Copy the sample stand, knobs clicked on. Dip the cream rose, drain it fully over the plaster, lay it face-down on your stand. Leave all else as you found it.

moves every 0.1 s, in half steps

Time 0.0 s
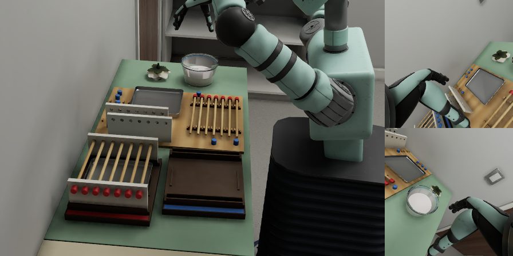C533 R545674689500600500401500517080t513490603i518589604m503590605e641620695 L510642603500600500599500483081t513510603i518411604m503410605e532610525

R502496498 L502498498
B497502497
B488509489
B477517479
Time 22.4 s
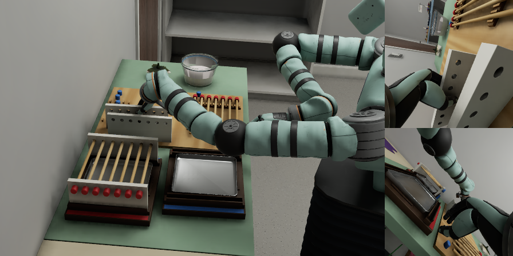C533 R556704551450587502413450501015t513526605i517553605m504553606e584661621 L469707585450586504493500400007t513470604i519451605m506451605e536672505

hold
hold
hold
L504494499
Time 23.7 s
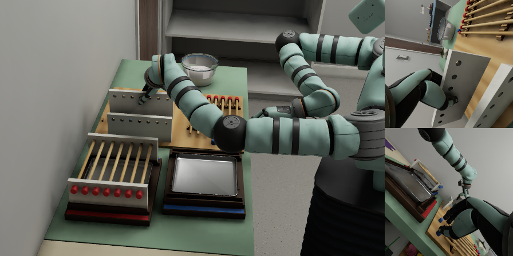C533 R560704560450587501413450501015t513526605i517553605m504553606e588664631 L474691582450587504493500400007t513470604i520451605m506451605e534665498

L554438460500498498500
L559446457499498496500e499470439
R504496499 L567458453
L570470451499500496500
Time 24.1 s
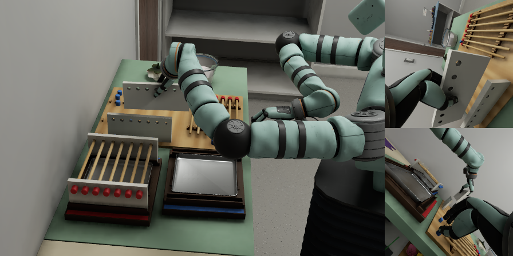C533 R560704560450587502413450501015t513526605i517553605m504553606e588665631 L487680572451587503494500400007t513470604i520451605m506451605e534659483

L572480450499498496500
L574490450499498496500
L574498448499498494500t501481492
L572508448
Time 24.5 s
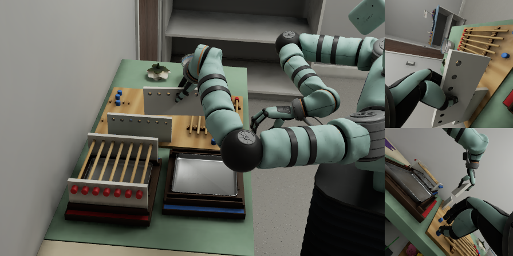C533 R560704560450587502413450501015t513526605i517553605m504553606e588665631 L502678560453588503495500400007t513470604i520451605m506451605e537656468

L571522453499500496500
L567534455499500496500
L558544461
L549550467499498496500
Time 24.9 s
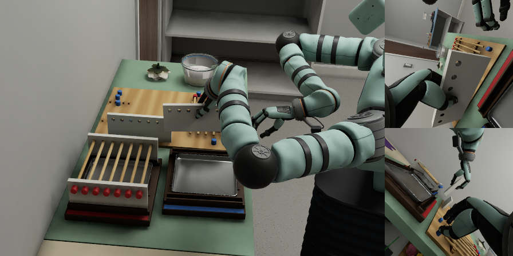C533 R560704560450587502413450501015t513526605i517553605m504553606e588665631 L516686550454589503496501400007t512470604i520451605m506451605e543657455

L537542477
L526528485
L515512493
hold
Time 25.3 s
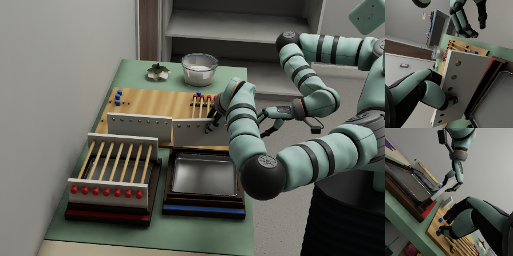C533 R560704560450587502413450501015t513526605i517553605m504553606e588665631 L522693547456590502497501400007t512470604i520451605m506451605e546658450

hold
hold
hold
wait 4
L502498502
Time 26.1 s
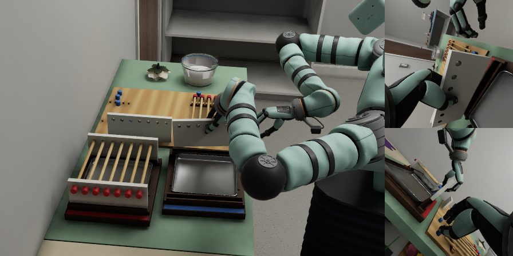C533 R560704560450587502413450501015t513526605i517553605m504553606e588665631 L522693547456590502497500400007t512470604i520451605m506451605e546658450

hold
hold
hold
L502504500
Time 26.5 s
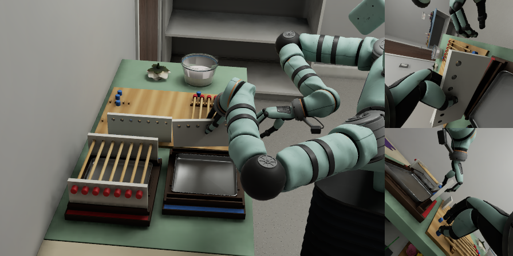C533 R560704560450587502413450501015t513526605i517553605m504553606e588665631 L522693547456590502497500400007t512470604i520451605m506451605e546659450

L502512500502502502500
L504514499
L504514501502500502500
L502514502
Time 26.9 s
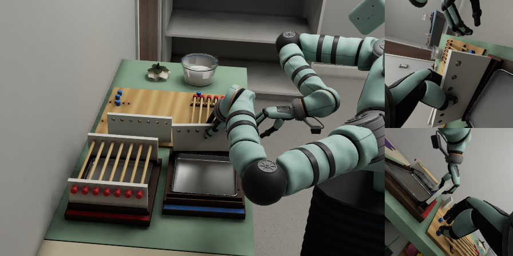C533 R560704560450587502413450501015t513526605i517553605m504553606e588665631 L522698546455589504496502400007t512470604i520451605m506451605e547661449

L502510502
L504504501
hold
hold
hold
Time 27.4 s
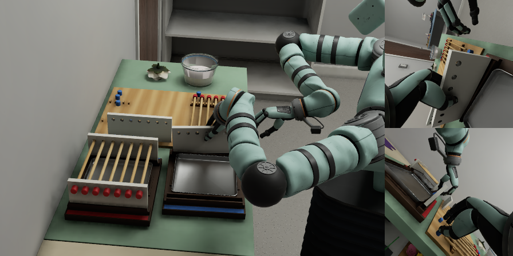C533 R560704560450587502413450501015t513526605i517553605m504553606e588665631 L522699546455589504496502400007t512470604i520451605m506451605e547662449

L500502502
L498508500500500498500i499508497m499511495
L498508500
L498504500
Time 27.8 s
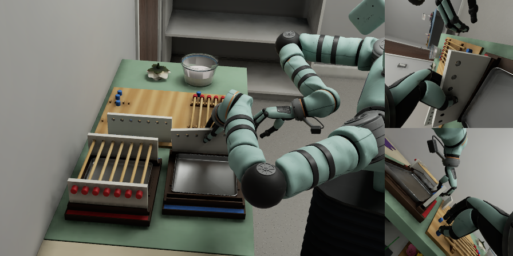C533 R560704560450587502413450501015t513526605i517553605m504553606e588665631 L521701547456590504496502400007t513470604i521451605m506451605e547663450

L502502502499500504500
L506504501499500506500
L506504501501500506500
L506504499501500506500
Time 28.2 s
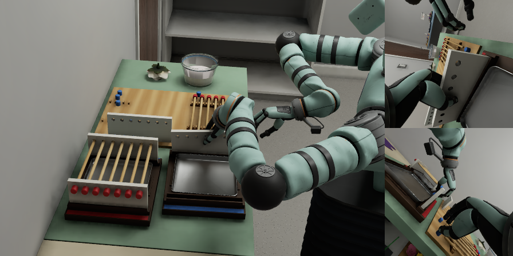C533 R560704560450587502413450501015t513526605i517553605m504553606e588665631 L521702547453588504496502400007t513470604i521451605m507451605e547664449

L508506499499500508500
L508506501499500508500
L506504501
hold
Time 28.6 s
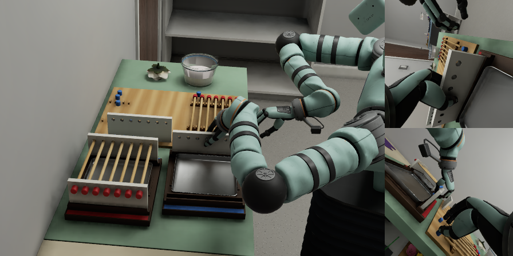C533 R560704560450587502413450501015t513526605i517553605m504553606e588665631 L522704546449586504496502400007t512470604i521451605m507451605e547666449

hold
Lt501490497i499504498m499506497
L502496500t501500500i500501500m500501500
Lt500501500i500499500m500499500
L502494500t500501500i500498500m500498500
L502478502t500502500i500498500m500498500
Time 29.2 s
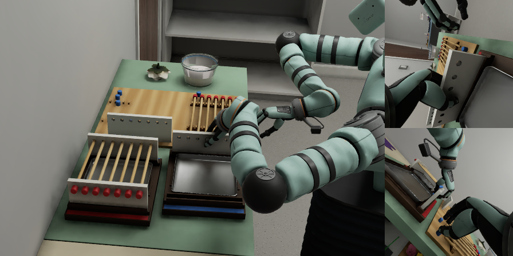C533 R560704560450587502413450501015t513526605i517553605m504553606e588665631 L522704546449586504496502400010t513472604i521449605m507449605e547666449

L502460502t500502500i500497500m500497500
L496440503t500505500i500496500m500496500
L487430508500500498500t500504500i499497500m499496500
L460448524499500492500i499498500
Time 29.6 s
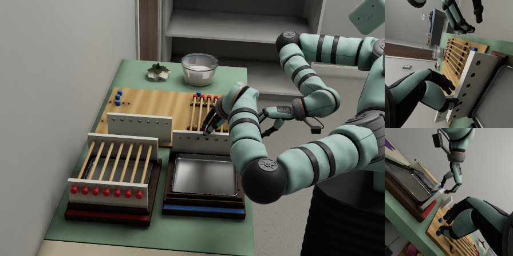C533 R560704560450587502413450501015t513526605i517553605m504553606e588665631 L520692547449586504496502400018t513476604i521445605m507445605e546659450

L431472537498500488500m499499500
L420488541498502488500
L418494541500502488500
L418496541500500488500
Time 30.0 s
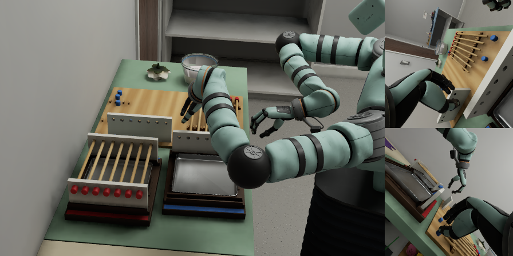C533 R560704560450587502413450501015t513526605i517553605m504553606e588665631 L503689555459591503495501400020t513477604i520445605m506444605e539660463

L420498541498500490500
L418500541498500490500
L418502543498500490500
L424506540498500490500
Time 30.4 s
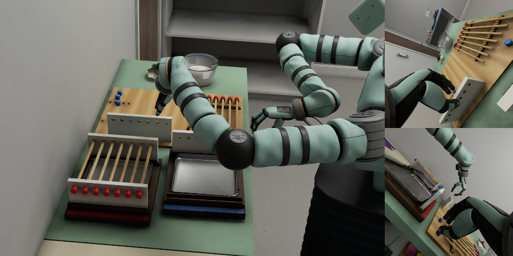C533 R560704560450587502413450501015t513526605i517553605m504553606e588665631 L485689565468595502494500400020t513477604i520445605m506444605e534662481

L433508534499500492500
L452508525499500494500
L469506518499500496500
L485502509
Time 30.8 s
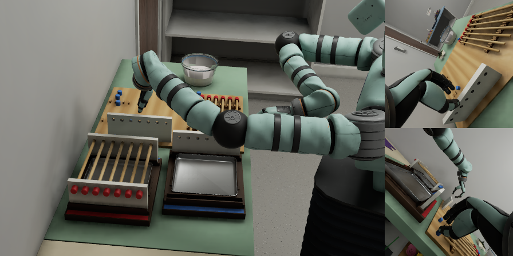C533 R560704560450587502413450501015t513526605i517553605m504553606e588665631 L473692571475597501493500400020t513477604i520445605m506444605e534661499

hold
hold
hold
hold
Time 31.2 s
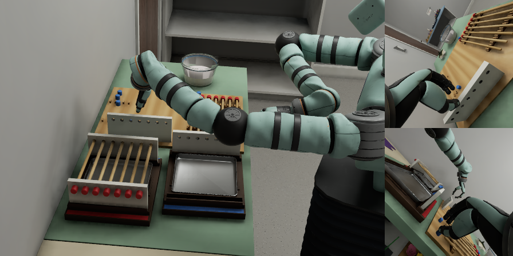C533 R560704560450587502413450501015t513526605i517553605m504553606e588665631 L472692571474597501494500400020t513477604i520445605m506444605e534661500

hold
hold
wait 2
L506496497
hold
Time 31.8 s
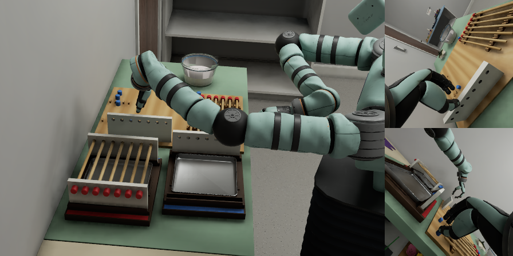C533 R560704560450587502413450501015t513526605i517553605m504553606e588665631 L472692571474597501494500400020t513477604i520445605m506444605e534661500

hold
hold
L504514501
L504534499
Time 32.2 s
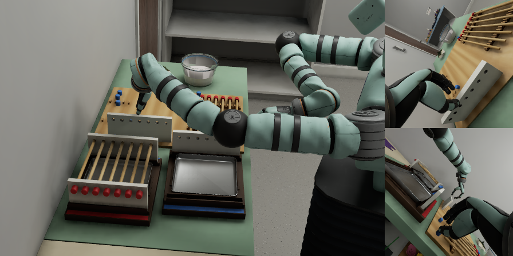C533 R560704560450587502413450501015t513526605i517553605m504553606e588665631 L472695571474597501494500400020t513477604i520445605m506444605e534662500

L504546499
L504550499
L504544499
L506532499
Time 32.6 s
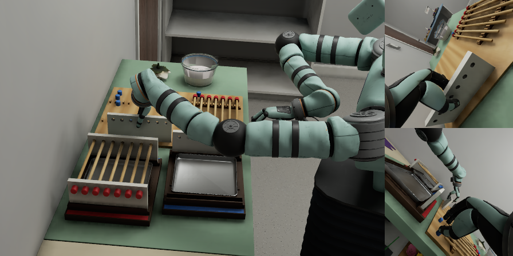C533 R560704560450587502413450501015t513526605i517553605m504553606e588665631 L472705570474597501494500400020t513477604i520445605m506444605e534668499

L506514501
L504502501
hold
Lt500498500i500502500m500503500
Lt500496500i500504500m500506500
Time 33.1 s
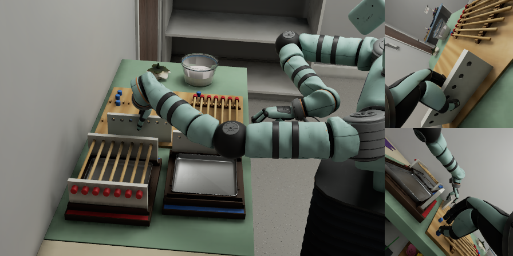C533 R560704560450587502413450501015t513526605i517553605m504553606e588665631 L472707571474597501494500400019t513477604i520445605m506445605e534669499

Lt500496500i500504500
Lt500496500i500505500m500506499
Lt500496500i500505500m500506499
Li500505500m500504500
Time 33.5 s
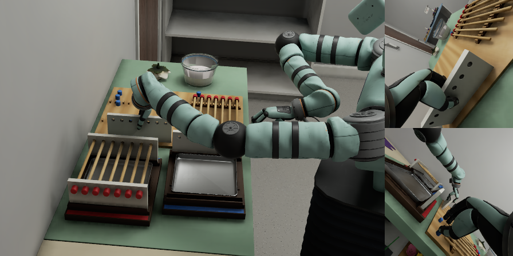C533 R560704560450587502413450501015t513526605i517553605m504553606e588665631 L472707571474597501494500400010t513473604i520450605m506451605e534669499

Lt500501500i500505500m499500500
Lt501492498i499503499m499503498
Lt502484494i498506497m499507496
Lt503477491i498508496m500510495
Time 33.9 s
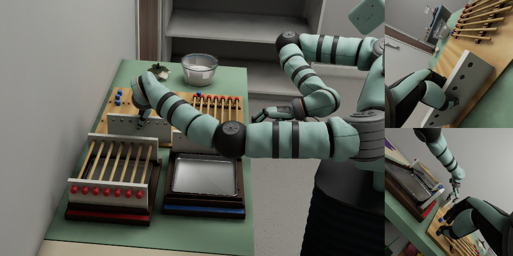C533 R560704560450587502413450501015t513526605i517553605m504553606e588665631 L472707571474597501494500400008t513473604i520452605m505452605e534669499

Li498509496
L504496499t502479492i498510496m499510495
Lt502480492
hold
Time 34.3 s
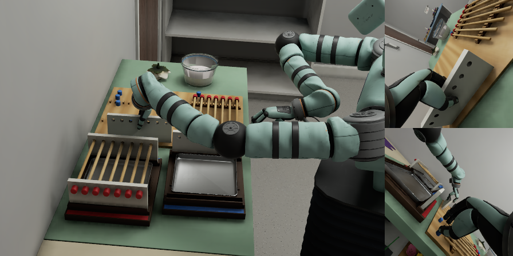C533 R560704560450587502413450501015t513526605i517553605m504553606e588665631 L472707570474597501494500400007t513471604i520452605m505452605e534669499

hold
L504476499
L506456497
L510442490
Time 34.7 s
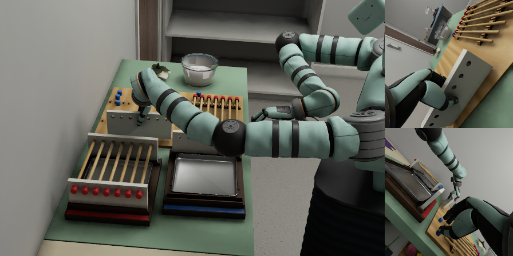C533 R560704560450587502413450501015t513526605i517553605m504553606e588665631 L472703570474597501494500400007t513471604i520452605m504452605e534667498

L518432478
L527426467e496466458
L533428457e499466447
L536432451500500498500e502470445
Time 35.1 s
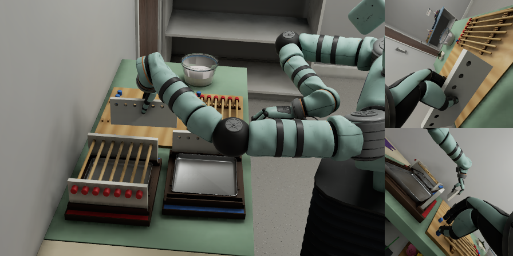C533 R560704560450587502413450501015t513526605i517553605m504553606e588665631 L477688563474596501494500400007t513471604i520452605m504452605e534660488

L537434449
L541440444
L544450439500500498500
L547460435499498496500
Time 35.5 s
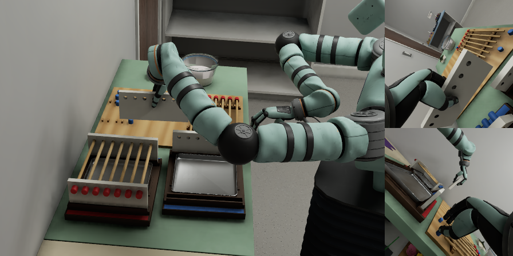C533 R560704560450587502413450501015t513526605i517553605m504553606e588665631 L486676551474597501494499400007t513471604i520452605m504452605e536655473

L548468430
L550476428499500496500t501480492
L550482428
L550490428499500496500
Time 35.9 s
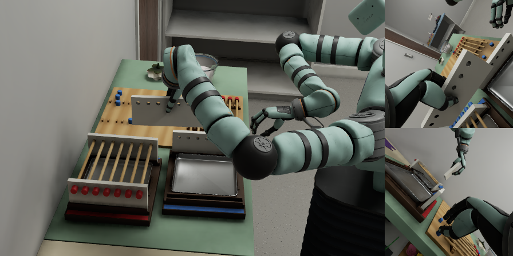C533 R560704560450587502413450501015t513526605i517553605m504553606e588665631 L496671535476597501495500400007t513471604i520452605m504452605e543651456

L550496428
L550502428499500496500
L550510428499500496500
L548522430499498496500
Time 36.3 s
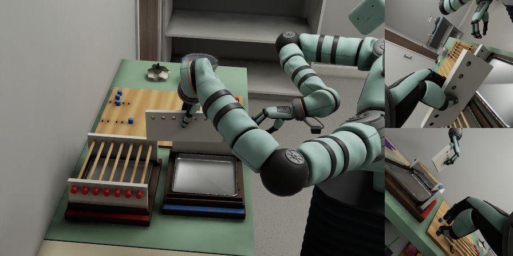C533 R560704560450587502413450501015t513526605i517553605m504553606e588665631 L507672519477597501495500400007t512471604i520452605m504452605e556647440

L545534433499498496500
L540544438499500496500
L536552443499500496500
L532556450
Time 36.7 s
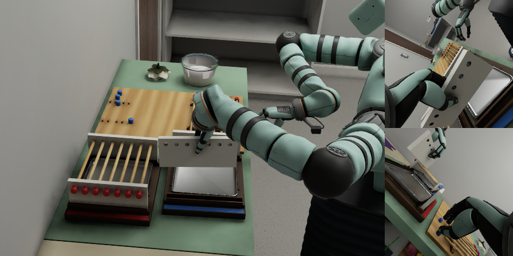C533 R560704560450587502413450501015t513526605i517553605m504553606e588665631 L515683505479598501496500400007t512471604i520452605m504452605e572637430

L529554456500500498500
L523542467
L516526477500500498500
L510512488
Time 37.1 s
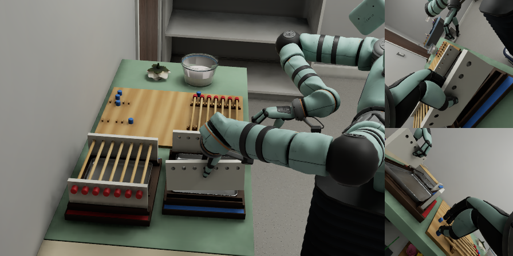C533 R560704560450587502413450501015t513526605i517553605m504553606e588665631 L520693497481598501496500400007t512471604i520452605m504452605e579630429

hold
hold
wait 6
L502496502
hold
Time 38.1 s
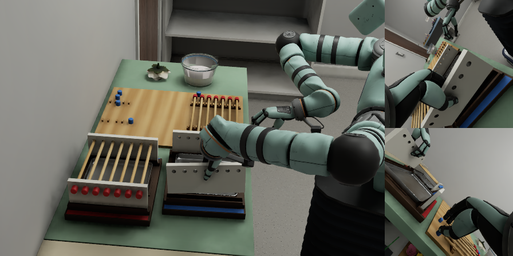C533 R560704560450587502413450501015t513526605i517553605m504553606e588665631 L520694497481598501496500400007t512471604i520452605m504452605e579630429

L502496502
hold
hold
L504502501502502500500
L504510501504504501500
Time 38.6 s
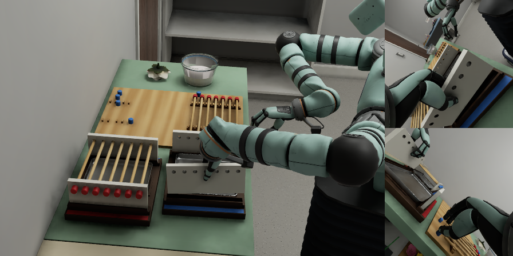C533 R560704560450587502413450501015t513526605i517553605m504553606e588665631 L520695497481598502495501400007t512471604i520452605m504452605e579630429

L502512502
L502512502500502500500
L504512499t500480492i498511496m500509496
L504510499
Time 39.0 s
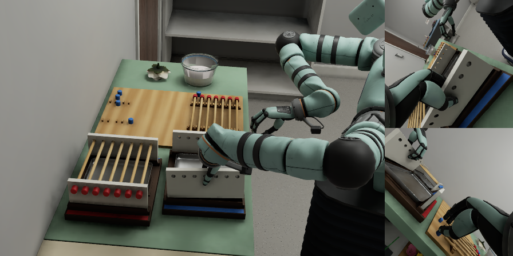C533 R560704560450587502413450501015t513526605i517553605m504553606e588665631 L520698497481598503494502400007t512471604i520452605m504452605e578632429

L504504501
hold
hold
L502506500502498500500
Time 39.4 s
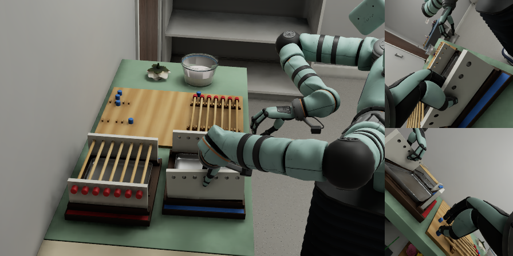C533 R560704560450587502413450501015t513526605i517553605m504553606e588665631 L520699497481598503494502400007t512471604i520452605m504452605e578632429

L500514500504496499500
L498510502504496499500
L498504502
L502502502500500502500
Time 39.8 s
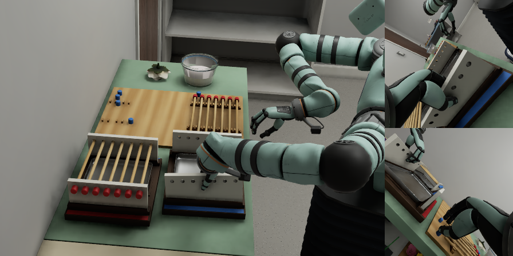C533 R560704560450587502413450501015t513526605i517553605m504553606e588665631 L519702497481598505496504400007t512471604i520452605m504452605e577634429

L506504501499500506500
L506504499499500506500
L504504499501502506500
L506506501501502508500
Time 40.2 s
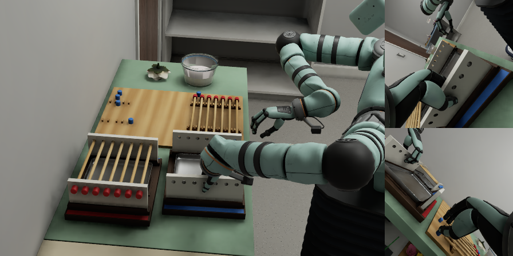C533 R560704560450587502413450501015t513526605i517553605m504553606e588665631 L520704497477597505496504400007t512471604i520452605m504452605e578633429

L508506501499500508500
hold
hold
L504502501
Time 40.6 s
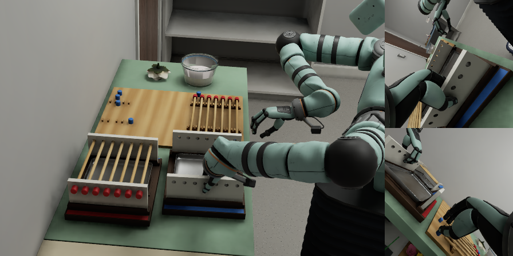C533 R560704560450587502413450501015t513526605i517553605m504553606e588665631 L520704497474596505496504400006t511471604i520452605m504452605e578632429

hold
Lt503480492i498511495
hold
Lt502485495i498508497m500507497
L504500501500500500500t500495498i499503499m500502499
L504496501t500501500i500499500m500499500
Lt500501500i500499500m500499500
L502494502t500501500i500498500m500498500
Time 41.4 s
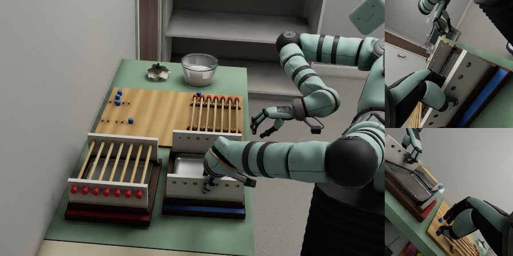C533 R560704560450587502413450501015t513526605i517553605m504553606e588665631 L520704497474596505496504400010t511473604i520451605m504451605e579631429

L502476502t500501500i500497500m500497500
L502454500t500499500i500499500m500499500
L504436499
L504426501i501500500
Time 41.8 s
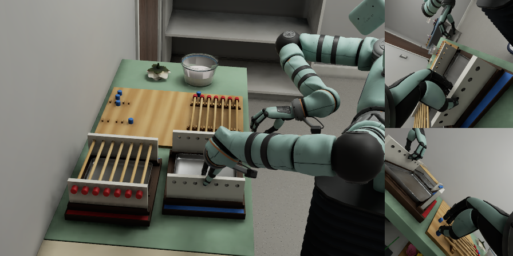C533 R560704560450587502413450501015t513526605i517553605m504553606e588665631 L520696497474596505496504400012t511474604i519449605m504449605e582628429

L502434502t501499500
L502452502m501500500
L502476500
L502492500t501500500
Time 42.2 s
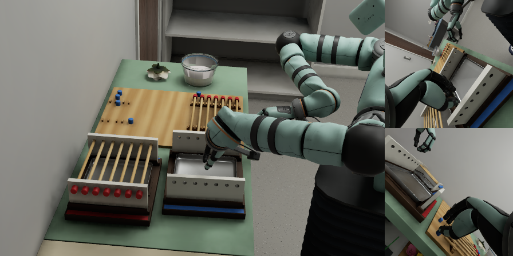C533 R560704560450587502413450501015t513526605i517553605m504553606e588665631 L520686497474596505496504400011t512473604i520449605m505449605e585625430

hold
hold
B499496504
B496484517
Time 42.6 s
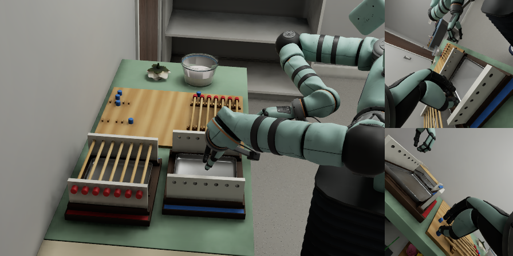C533 R560704560450587502413450501015t513526605i517553605m504553606e588665631 L521686497474596505496504400011t512473604i520449605m505449605e586625430

B492469532
B489458542
B489455545
B490461540
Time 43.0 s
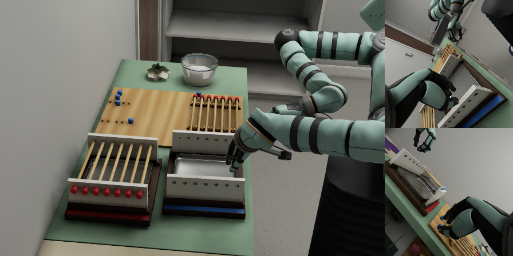C533 R569703563450587496414450491015t513526605i517553605m504553606e588665637 L538685496473596501508504400011t512473604i520449605m505449605e609624436

B493473529
B497488513
hold
hold
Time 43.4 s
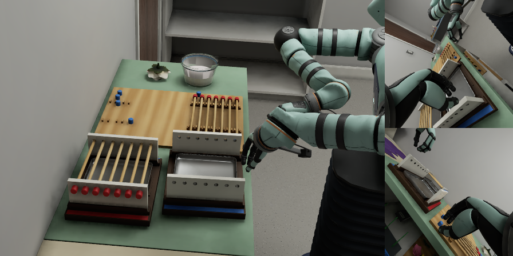C533 R572704564451587493414450486015t513526605i517553605m504553606e587665639 L544686495474596500513504401011t512473604i520449605m505449605e619625440

hold
hold
hold
hold
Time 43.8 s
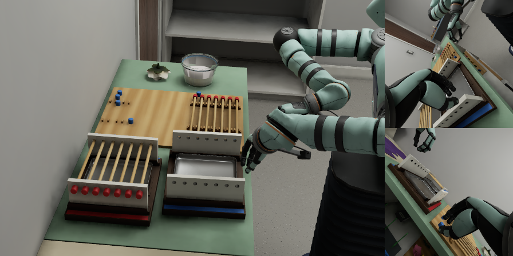C533 R572703564451587493414450486015t513526605i517553605m504553606e587665639 L544685495473596500513504401011t512473604i520449605m505449605e619625440

hold
hold
hold
hold
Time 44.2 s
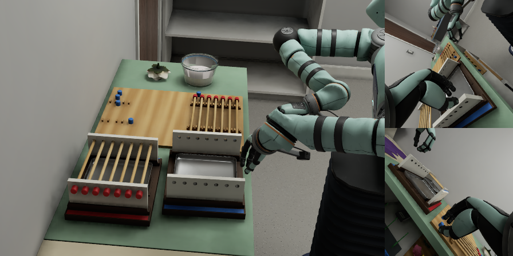C533 R571704564451587493414450486015t513526605i517553605m504553606e587665639 L544686495474596500513504401011t512473604i520449605m505449605e619625440

Rt500496501i501505502m499502500
Rt500485502i501517503m500511502
Rt500473501i502528501m500524502
Rt500469498i502529498m502531500
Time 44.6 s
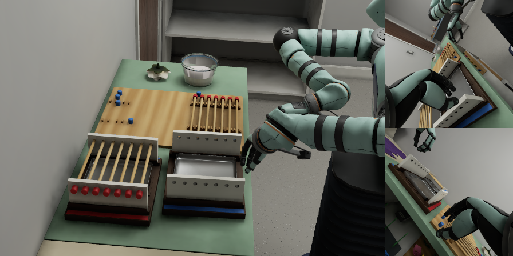C533 R572704564451587493414450486040t513513607i519568608m504563608e587665639 L544686495474596500513504401011t512473604i520449605m505449605e619625440

Rt500476497i501521496m502527498
hold
hold
Rm500502499
